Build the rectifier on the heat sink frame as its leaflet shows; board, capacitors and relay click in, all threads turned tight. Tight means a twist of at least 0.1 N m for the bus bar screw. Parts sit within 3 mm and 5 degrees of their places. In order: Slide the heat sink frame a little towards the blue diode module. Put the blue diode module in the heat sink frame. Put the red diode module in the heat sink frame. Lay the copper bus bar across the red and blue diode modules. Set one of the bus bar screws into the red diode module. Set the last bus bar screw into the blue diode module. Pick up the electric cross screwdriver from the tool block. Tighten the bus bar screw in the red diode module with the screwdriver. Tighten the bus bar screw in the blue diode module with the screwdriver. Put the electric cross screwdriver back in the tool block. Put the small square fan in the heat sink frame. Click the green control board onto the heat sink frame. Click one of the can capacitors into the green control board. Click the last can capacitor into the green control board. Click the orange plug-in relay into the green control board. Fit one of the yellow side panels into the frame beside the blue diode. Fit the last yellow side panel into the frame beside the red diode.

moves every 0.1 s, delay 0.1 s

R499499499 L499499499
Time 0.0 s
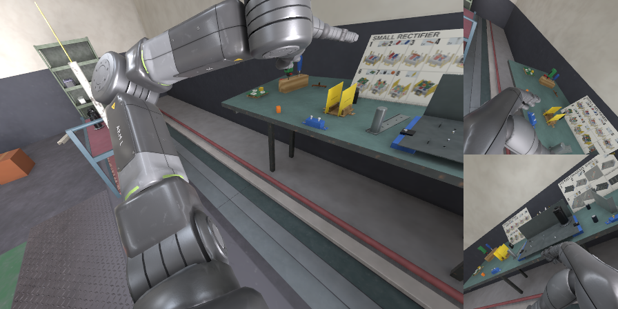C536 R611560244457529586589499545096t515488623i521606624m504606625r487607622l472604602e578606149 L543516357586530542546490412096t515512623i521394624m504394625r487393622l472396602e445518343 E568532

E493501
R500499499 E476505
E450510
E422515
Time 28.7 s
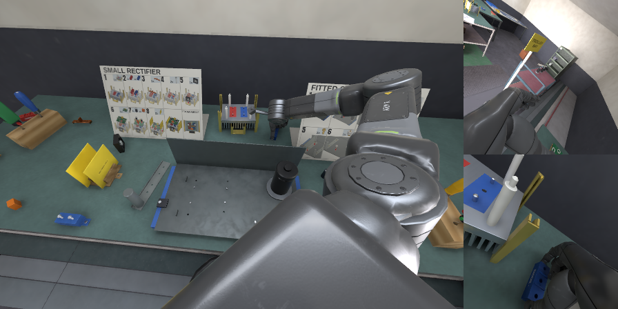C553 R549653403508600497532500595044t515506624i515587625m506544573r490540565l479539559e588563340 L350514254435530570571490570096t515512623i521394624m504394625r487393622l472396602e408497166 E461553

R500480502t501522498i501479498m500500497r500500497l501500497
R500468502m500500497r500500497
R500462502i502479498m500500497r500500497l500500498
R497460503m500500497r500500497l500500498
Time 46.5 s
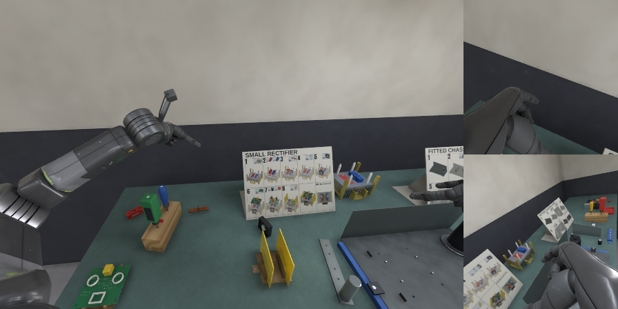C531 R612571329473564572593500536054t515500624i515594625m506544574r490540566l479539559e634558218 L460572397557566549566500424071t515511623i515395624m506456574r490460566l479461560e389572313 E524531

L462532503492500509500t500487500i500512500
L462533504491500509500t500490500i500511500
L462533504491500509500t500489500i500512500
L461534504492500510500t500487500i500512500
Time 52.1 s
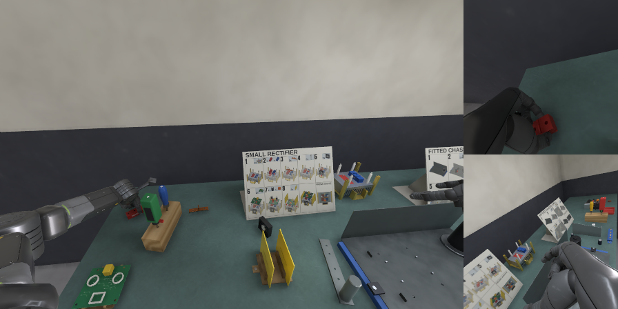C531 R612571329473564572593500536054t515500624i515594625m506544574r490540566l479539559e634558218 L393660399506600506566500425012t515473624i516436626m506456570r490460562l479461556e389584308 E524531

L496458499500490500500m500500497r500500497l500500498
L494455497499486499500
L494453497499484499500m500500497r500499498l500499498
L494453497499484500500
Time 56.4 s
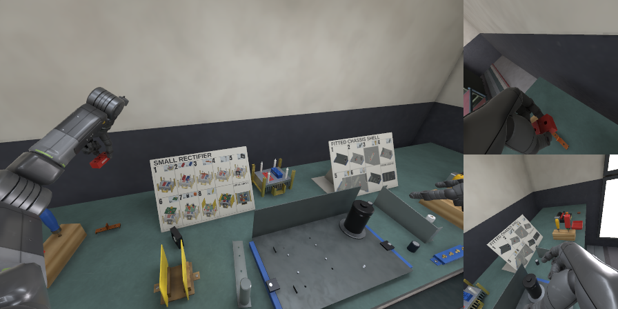C531 R613570329473564572593499536054t515500624i515594625m506544574r490540566l479539559e637558218 L386585392502600509600499492012t515473624i515436626m507455563r490457556l478458551e395566317 E524531

B540457476
B542455475
B541455475
B539457476
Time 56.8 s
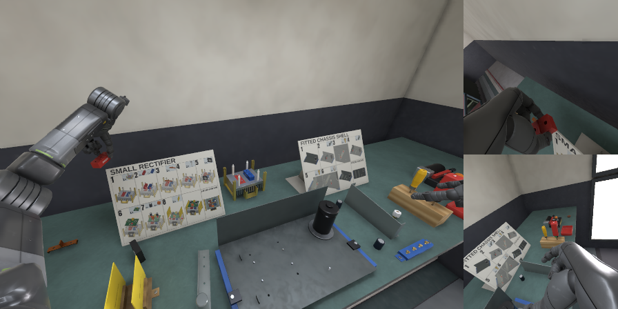C531 R613571329473564572593500536054t515500624i515594625m506544574r490540566l479539559e634558217 L385584392501600509600500492012t515473624i515436626m507455563r490457556l478458551e392566316 E524531

B535463479
B530469483
B523477487
B514486492
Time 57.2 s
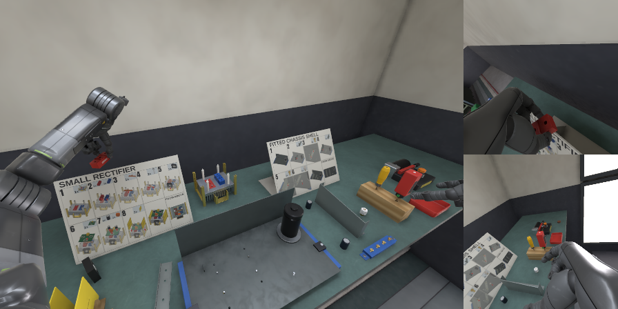C531 R612571328472564572593500536054t515500624i515594625m506544574r490540566l479539559e633558217 L384584392500600509600500492012t515473624i515436626m507455563r490457556l478458551e391566315 E524531

B506494496
B507495496
B516489492
B528481486
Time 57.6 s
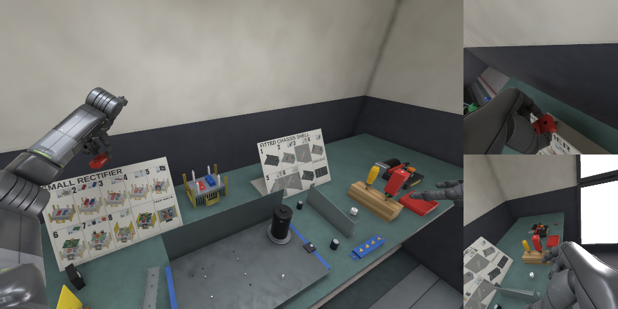C531 R612570329473564572593500536054t515500624i515594625m506544574r490540566l479539559e634558218 L384584392501600509600500492012t515473624i515436626m507455563r490457556l478458551e392566316 E524531

B537475480
B545470476
B549466474
B550464475
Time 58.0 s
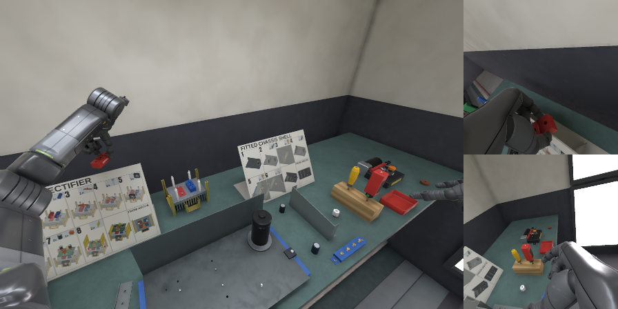C531 R612572329473564572593500535054t515500624i515594625m506544574r490540566l479539559e632558218 L384584392501600509600500492012t515473624i515436626m507455563r490457556l478458551e391566316 E524531

B549465476
B545467478
B540470479
B532476483
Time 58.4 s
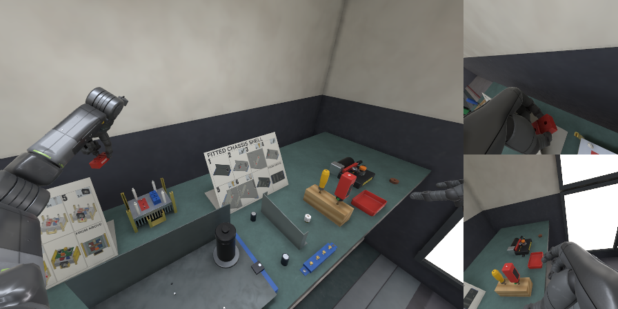C531 R612571328473564572593500536054t515500624i515594625m506544574r490540566l479539559e634558217 L384584391501600508600500492012t515473624i515436626m507455563r490457556l478458551e392566315 E524531

B524483488
B514490493
hold
hold
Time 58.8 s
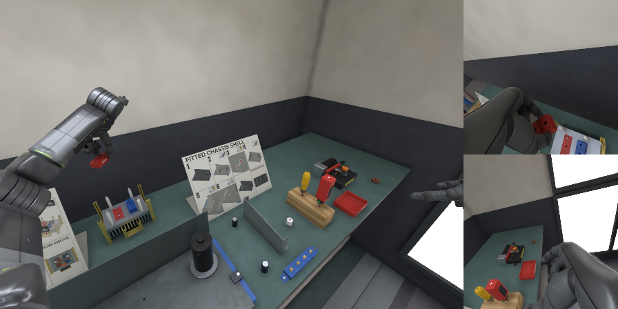C531 R613571329473564572593500536054t515500624i515594625m506544574r490540566l479539559e635558218 L385584392501600509600500493012t515473624i515436626m507455563r490457556l478458551e393566316 E524531

hold
hold
hold
hold
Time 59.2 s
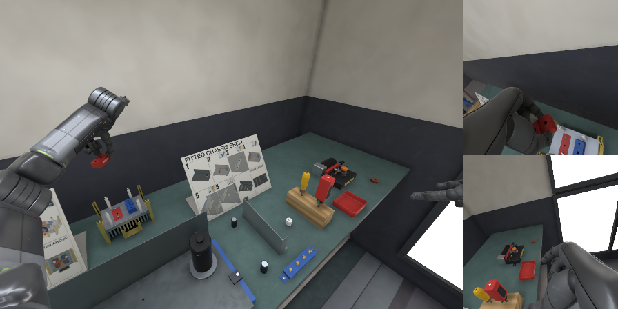C531 R613571329473564572593500536054t515500624i515594625m506544574r490540566l479539559e635559218 L386584392501600509600500492012t515473624i515436626m507455563r490457556l478458551e394566317 E524531

hold
hold
hold
L498513500499495500500
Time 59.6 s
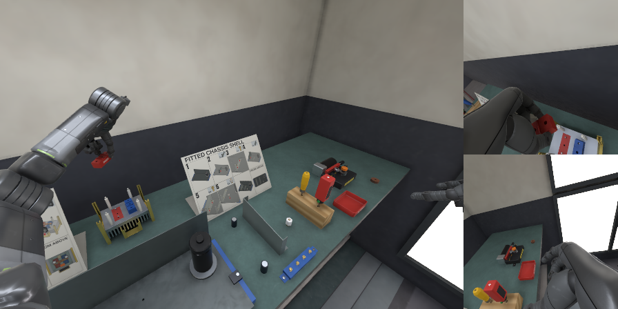C531 R613571329473564572593500536054t515500624i515594625m506544574r490540566l479539559e635559218 L386584392501600509600500492012t515473624i515436626m507455563r490457556l478458551e394566317 E524531

L496526499499489500500e494501493
L495535498499486500500e495503495
L494538497499484499500e497507497
L495541497498483499500e500508500
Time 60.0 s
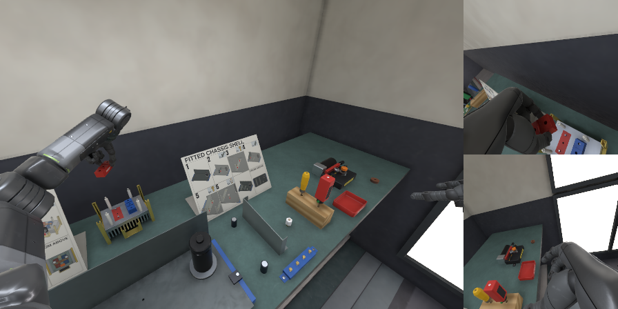C531 R613571329473564572593500536054t515500624i515594625m506544574r490540566l479539559e635559218 L384595391499600508600500509012t515473624i515436626m507455563r490457556l478458551e394567317 E524531

L494541497498482500500
L494540497498483500500
L494540497498483500500
L494540497499483499500
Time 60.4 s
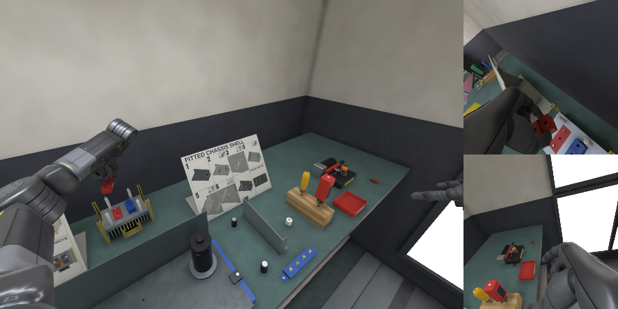C531 R613571329473564572593500536054t515500624i515594625m506544574r490540566l479539559e635559218 L382612388498600505594500534012t515473624i515436626m507455563r490457556l478458551e396572319 E524531

L494540497499483499500
L494540498498483500500
L495539498498484500500
L496535500499489500500
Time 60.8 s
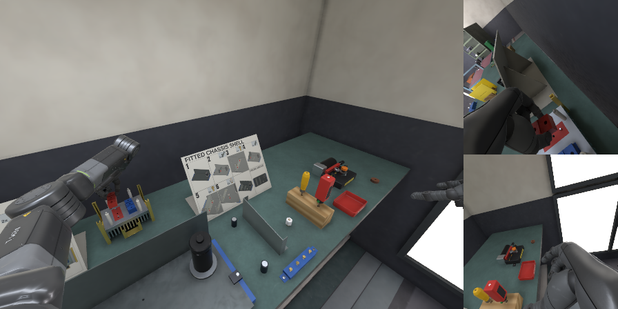C531 R613571329473564572593500536054t515500624i515594625m506544574r490540566l479539559e635559218 L380629386498600502582501557012t515473624i515436626m507455563r490457556l478458551e403578323 E524531

L497529501500493500500
L498517502
Lt501479494
L499502503
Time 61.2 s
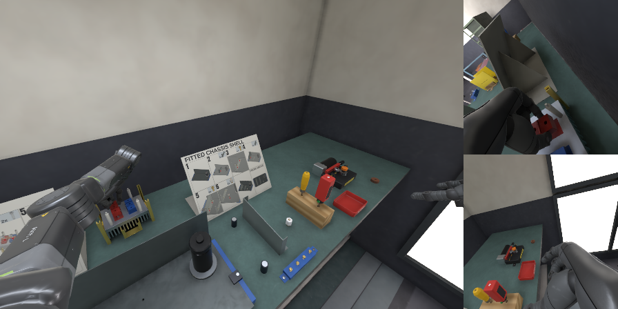C531 R613571329473564572593500536054t515500624i515594625m506544574r490540566l479539559e635559218 L379639385498600502576501565012t515473624i515436626m507455563r490457556l478458551e408582325 E524531

hold
hold
L499505504499500500500
L499507505
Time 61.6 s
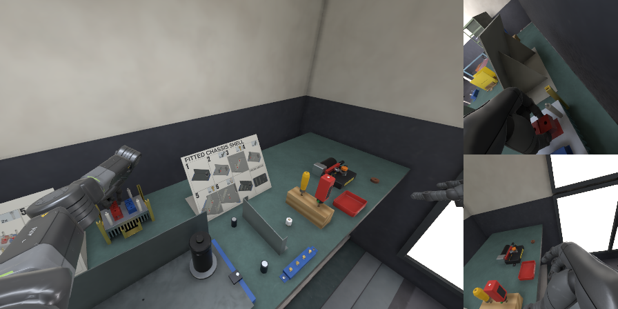C531 R613571329473564572593500536054t515500624i515594625m506544574r490540566l479539559e635559218 L379639385498600502576501565012t515473624i515436626m507455563r490457556l478458551e407582325 E524531

L500508505
L499507504
L499507503
L499507503
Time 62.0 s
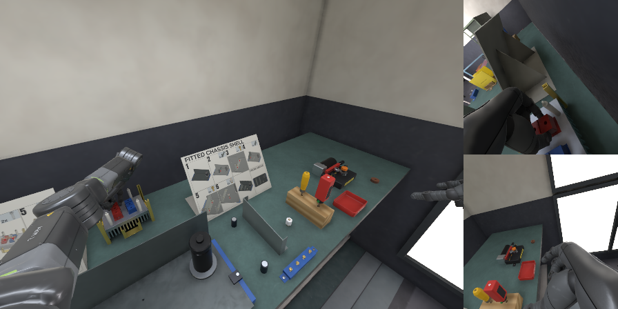C531 R613571329473564572593500536054t515500624i515594625m506544574r490540566l479539559e635559218 L379641385497600501576501565012t515473624i515436626m507455563r490457556l478458551e409583326 E524531

L499508503
L499508504
L499506504
hold
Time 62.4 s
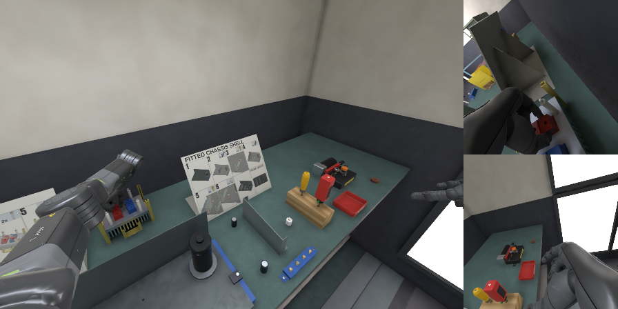C531 R613571329473564572593500536054t515500624i515594625m506544574r490540566l479539559e635559218 L379643385497600501576501565012t515473624i515435626m507455563r490457556l478458551e410584326 E524531

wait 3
L498504504
hold
L498504504
hold
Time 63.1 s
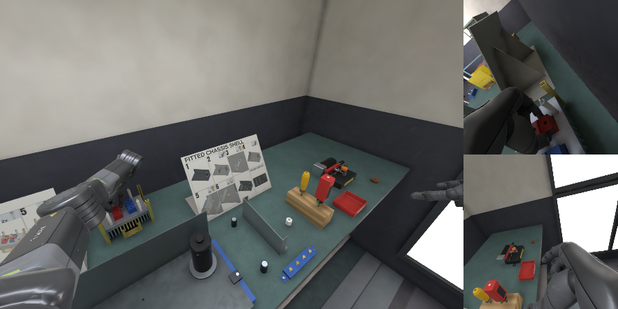C531 R613571329473564572593500536054t515500624i515594625m506544574r490540566l479539559e635559218 L379643385497600501576501565012t514473624i515436626m507455563r490457556l478458551e410584326 E524531

hold
Lt501489497i502511497
L498503504t501500500i500501500
Lt500501500i500499500
Lt500501500i500498500
Lt500501500i500498500
Lt500502500i500497500
Lt500508500i500492500m500501504r500502504l500501501
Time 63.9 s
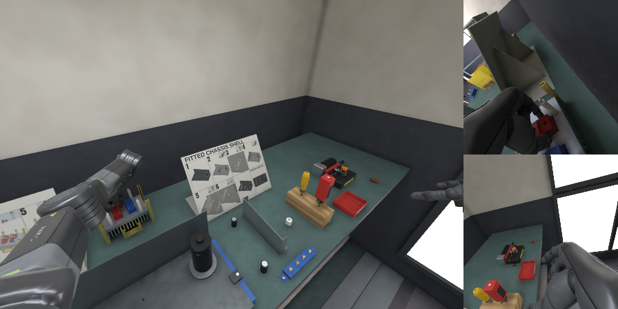C531 R613571329473564572593500536054t515500624i515594625m506544574r490540566l479539559e635559218 L379643385497600501576501564016t514475625i515433626m507455563r490457556l478458551e410584326 E524531

L499500503t500512500i500488500m500502507r500501503l501502505
L499487504t501516500i500484500m500502507r500502507l500501504
L498471504t501517500i500483500m500500506r500501504l500501503
L496460505501502500500t501522499i500483499m500499504r500500504l500500502
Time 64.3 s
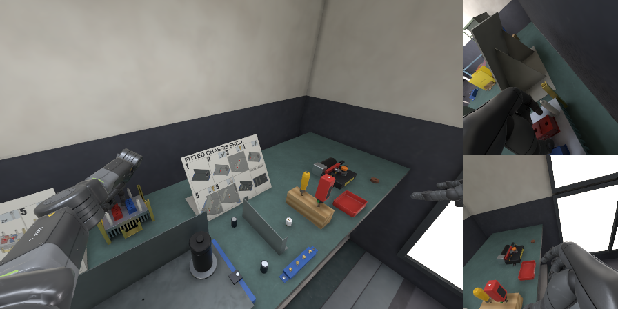C531 R613571329473564572593500536054t515500624i515594625m506544574r490540566l479539559e635559218 L379641385497600501576501565031t514485625i515420626m507457569r490458560l478460555e409583326 E524531

L493456504502504501500t500519499i500483499m500499503r500500502
L488454505505508502500t500514498i500485498r500500502l500500502
L484453507508512503500r500500502
L481451507510513504500r500500502l500500502
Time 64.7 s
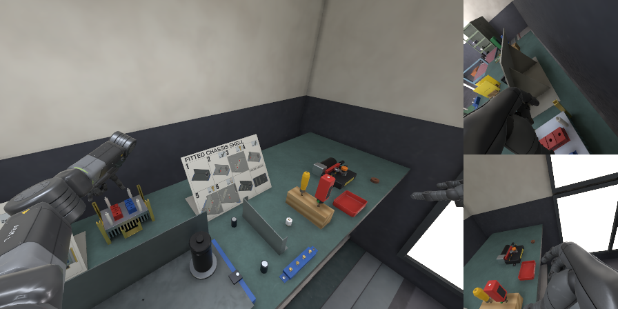C531 R613571329473564572593500536054t515500624i515594625m506544574r490540566l479539559e635559218 L376621386496600506581500559068t515510624i515398625m507456574r490459564l478460557e401575322 E524531

L481452507510513504500r500501501l501500501
L481452508509513504500r500501501l501500501
L482453508509513504500
L484460507508511503500l500501501
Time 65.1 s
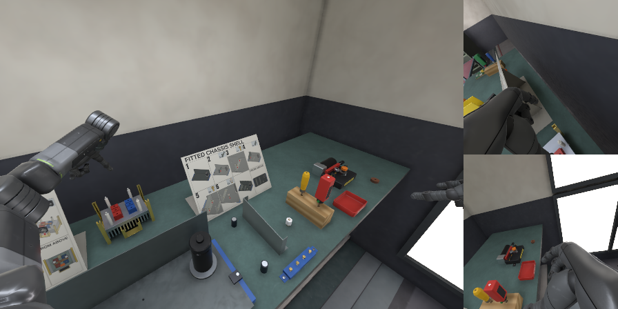C531 R613571329473564572593500536054t515500624i515594625m506544574r490540566l479539559e635559218 L369599389493597521591498542072t515512623i515394624m507456574r490460566l479460559e391567315 E524531

L487471505506508503500
L492485504504504502500
hold
hold
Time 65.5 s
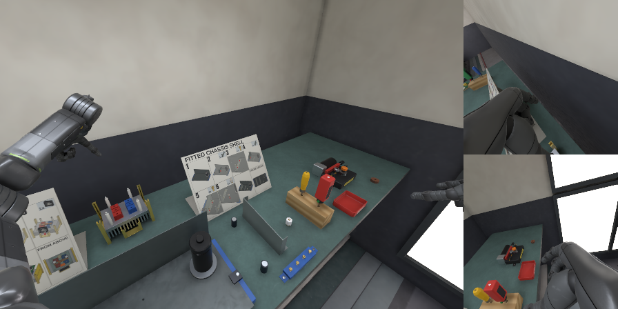C531 R613571329473564572593500536054t515500624i515594625m506544574r490540566l479539559e635559218 L363585391492595531595498530072t515512623i515394624m507456574r490460566l478461560e388564310 E524531

hold
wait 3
L499501502
hold
hold
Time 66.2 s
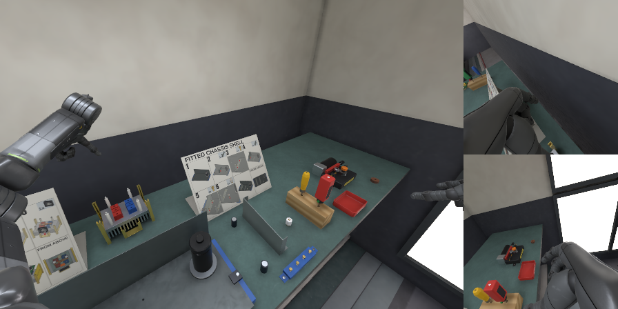C531 R613571329473564572593500536054t515500624i515594625m506544574r490540566l479539559e635559218 L363585390492595532595498530072t515512623i515394624m507456574r490460566l478461560e387564310 E524531

L500502502
hold
L499502502
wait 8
B494504508
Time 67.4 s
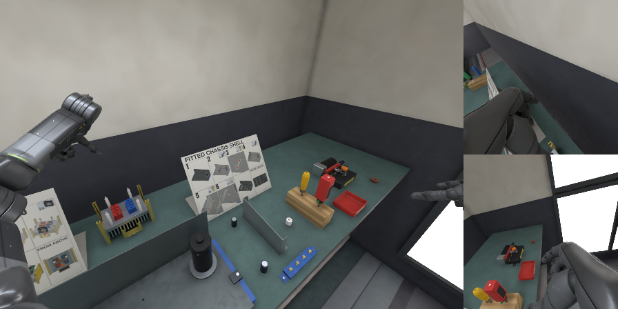C531 R613571329473564572593500536054t515500624i515594625m506544574r490540566l479539559e635559218 L364585390492595532595498530072t515512623i515394624m507456574r490460566l478461560e387564310 E524531

B482512522
B470521537
B460527548
B456530554
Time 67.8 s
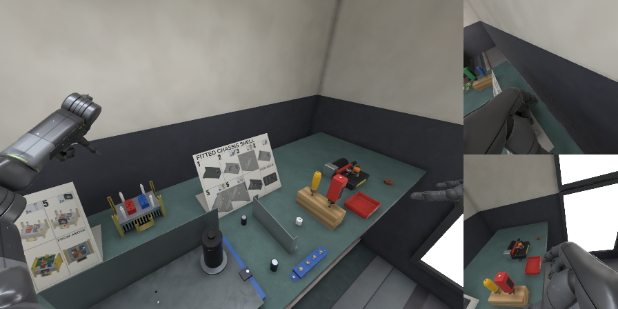C531 R612572329472564572593501536054t515500624i515594625m506544574r490540566l479539559e632558216 L362584390491595531595499530072t515512623i515394624m507456574r490460566l478461560e385564308 E524531

B455529555
B460526549
B469521538
B482513523
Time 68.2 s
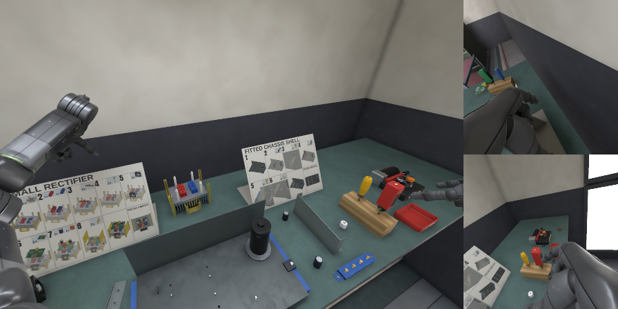C531 R612570328473564572593499536054t515500624i515594625m506544574r490540566l479539559e635558217 L362585389492595532595498530072t515512623i515394624m507456574r490460566l478461560e386563308 E524531

B492506511
B494508511
L499503504499500500500 B486519524
B475531541
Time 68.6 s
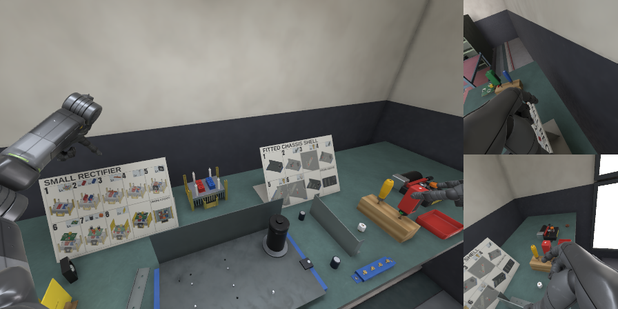C531 R613572329472564572594501535054t515500624i515594625m506544574r490540566l479539559e632558218 L363584391491595532595499530072t515512623i515394624m507456574r490460566l478461560e385564310 E524531

B467539551
B464543557
B466541554
B472533544
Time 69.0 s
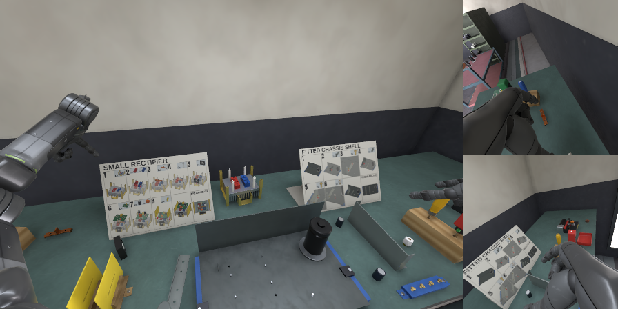C531 R613569329473564572593499536054t515500624i515594625m506544574r490540566l479539559e637558219 L363585390493595531595498530072t515512623i515394624m507456574r490460566l478461560e389564310 E524531

B480523531
B490511516
hold
hold
